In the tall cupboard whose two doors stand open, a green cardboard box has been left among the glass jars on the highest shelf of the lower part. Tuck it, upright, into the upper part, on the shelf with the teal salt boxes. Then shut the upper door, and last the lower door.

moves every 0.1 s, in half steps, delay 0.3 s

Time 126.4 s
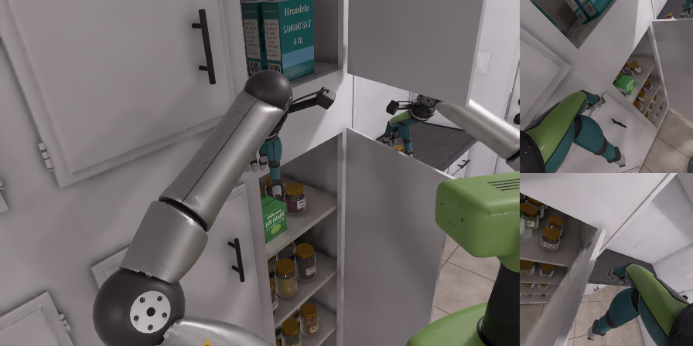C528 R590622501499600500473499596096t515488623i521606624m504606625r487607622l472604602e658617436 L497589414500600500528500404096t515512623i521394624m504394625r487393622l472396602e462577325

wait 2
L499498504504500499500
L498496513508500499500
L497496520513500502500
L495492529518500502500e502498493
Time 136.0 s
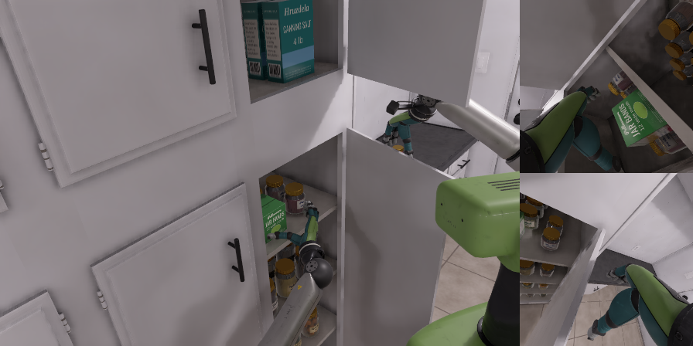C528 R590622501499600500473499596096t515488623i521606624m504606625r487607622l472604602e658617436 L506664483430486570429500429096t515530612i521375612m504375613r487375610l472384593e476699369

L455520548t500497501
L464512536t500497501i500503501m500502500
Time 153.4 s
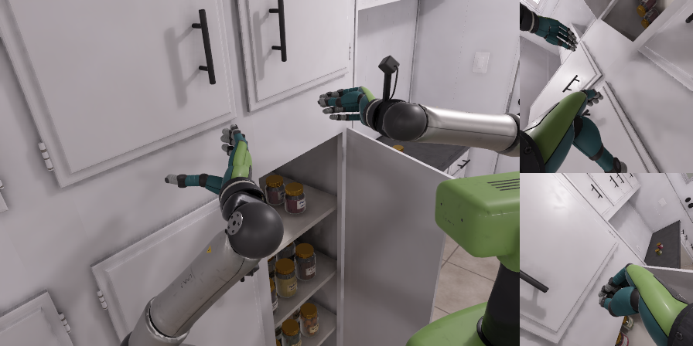C528 R538569461412512547547499588000t515541624i521551626m504549625r488551622l473553609e647593428 L469570402419486557442501418096t516523617i521383617m504382619r488382615l472385594e441637356

R604538501499476496500e624570467
R603540502499476498500e620574456
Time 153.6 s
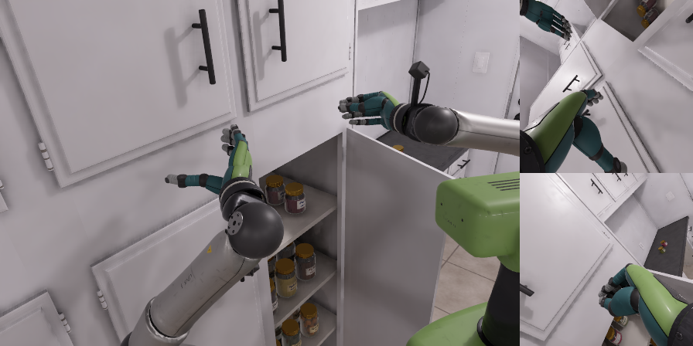C528 R549573462409512539539499592000t515541624i521551626m504549625r488551622l473553609e661600427 L469570402419486557442501418096t516523617i521383617m504382619r488382615l472385594e441637356

R601540505499476498500e612574444
R603544508499476498500e605572431
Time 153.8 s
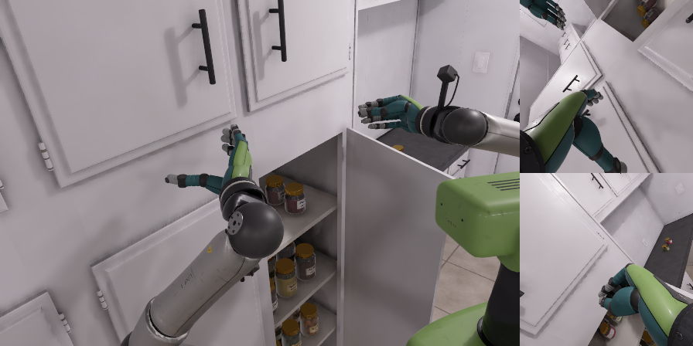C528 R561577461406514531531499595000t515541624i521551626m504549625r488551622l473553609e675608424 L469570402419486557442501418096t516523617i521383617m504382619r488382615l472385594e441637356

R600544507499474498500
R599546510499474496500
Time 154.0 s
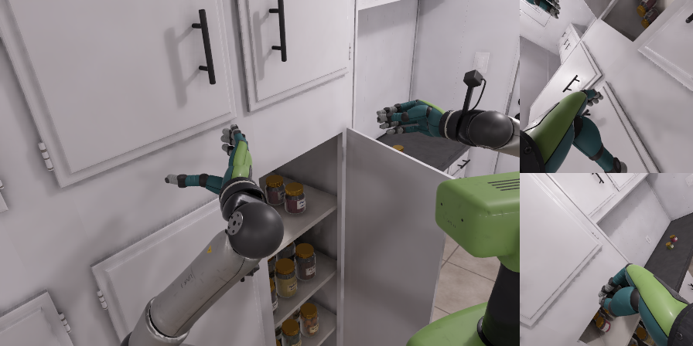C528 R572582462404514523523499597000t515541624i521551626m504549625r488551622l473553609e687616418 L469570402419486557442501418096t516523617i521383617m504382619r488382615l472385594e441637356

R598548512499474496500
R595552511499472498500
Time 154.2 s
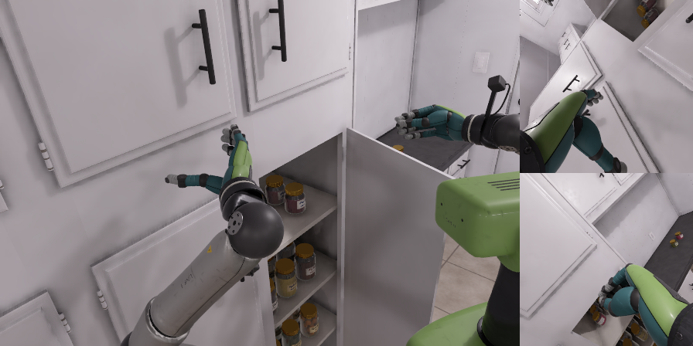C528 R582587462402515513513499599000t515541624i521551626m504549625r488551622l473553609e697623410 L469570402419486557442501418096t516523617i521383617m504382619r488382615l472385594e441637356

R591556506499472498500
R578564494499474498500
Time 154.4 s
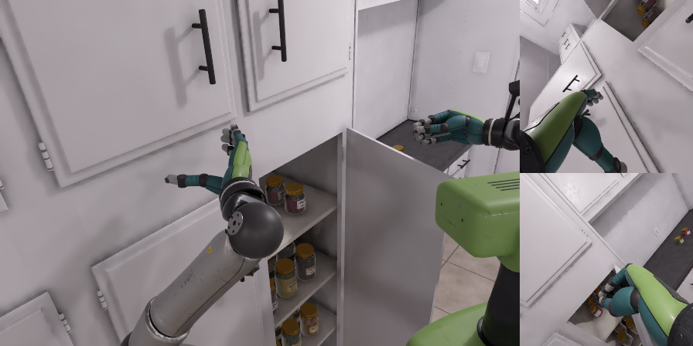C528 R593592463401516504504499600000t515541624i521551626m504549625r488551622l473553609e704630402 L469570402419486557442501418096t516523617i521383617m504382619r488382615l472385594e441637356

R557574480499474498500
R528580465499478498500
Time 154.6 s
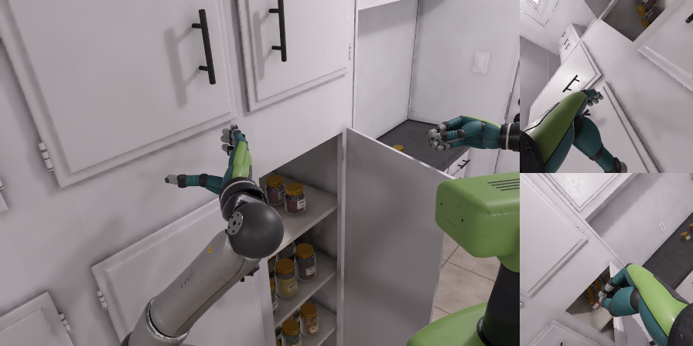C528 R604598464401516494494500600000t515541624i521551626m504549625r488551622l473553609e709634394 L469570402419486557443501418096t516523617i521383617m504382619r488382615l472385594e441637356

R501578455502484499500
R474560456502490499500
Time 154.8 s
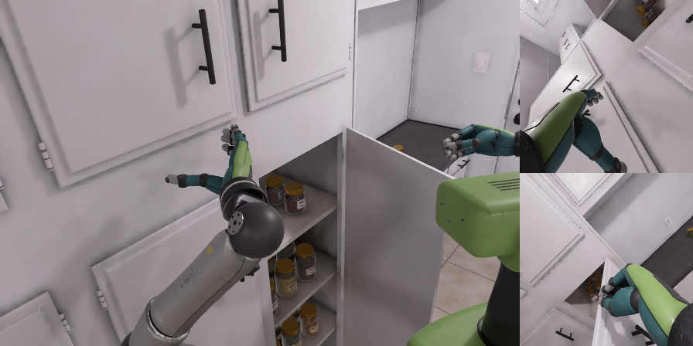C528 R610606462402516485485500599000t515541624i521551626m504549625r488551622l473553609e713637388 L469570402419486557443501418096t516523617i521383617m504382619r488382615l472385594e441637356

R458542464499494498500
R443522469499504498500
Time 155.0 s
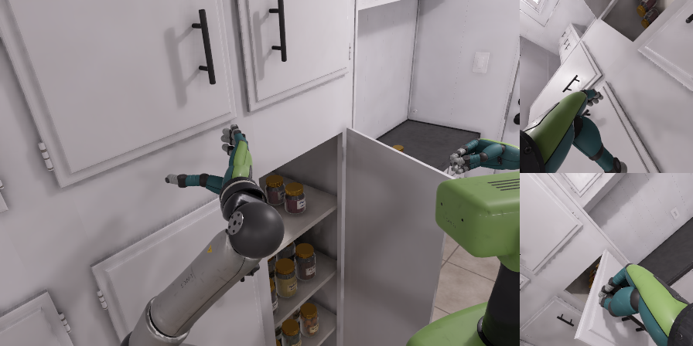C528 R611614457403517480480500598000t515541624i521551626m504549625r488551622l473553609e715638382 L469570402419486557443501418096t516523617i521383617m504382619r488382615l472385594e441637356

R432510471499512498500
R432502469499514498500t501504499i499496499
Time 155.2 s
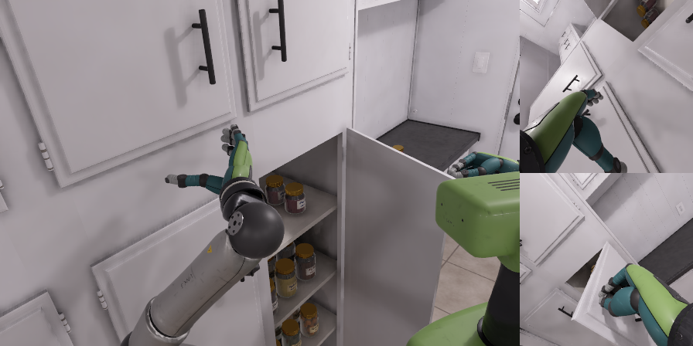C528 R607619453404517478478500597000t515541624i521551626m504549625r488551622l473553609e715638381 L469570402419486557443501418096t516523617i521383617m504382619r488382615l472385594e441637356

R438500475500516500500t501505498
R444498479500516500500t500503500i499497499
